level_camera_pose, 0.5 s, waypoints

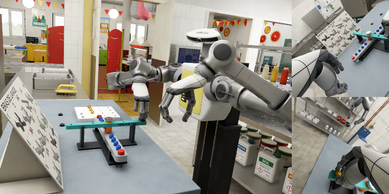R 10 318 987, 0 100 0, 13 0 -99, 10, tips 16 36 134, 26 63 135, 6 62 135, -12 47 60. L 117 220 709, 0 100 0, 99 0 12, 36, tips 14 -24 134, 25 -77 135, 7 -77 135, -11 -77 131. Base. Camera 440, 2 23 97, 100 -9 0
R503580497500600500513500401010t500500500i500500500m500500500r500500500 L529555427500600500599500512036t500500500i500500500m500500500r500500500 B500500500

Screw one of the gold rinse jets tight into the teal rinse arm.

R502580497500600500480500402000t500517494i498490496m500496498r500499500 L529555427500600500599500512037
